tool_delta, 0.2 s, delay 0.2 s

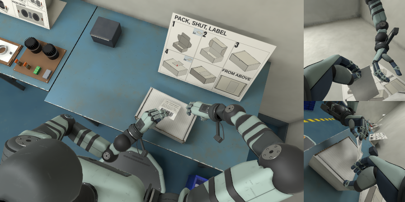R 171 845 203, 0 100 1, -87 -1 50, 35, tips 13 15 104, 17 63 105, 3 63 105, -10 64 103. L 44 803 199, 85 26 46, -10 94 -34, 0, tips 13 -35 103, 20 -43 105, 7 -42 105, -8 -37 47. Base. Camera 1777, -1 95 30, 100 1 0

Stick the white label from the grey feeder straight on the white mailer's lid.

R500500500500500500500t500500500i500500500m500500500r500500500 L498501499t501483492i498508497m497509495r500500500 B500500500
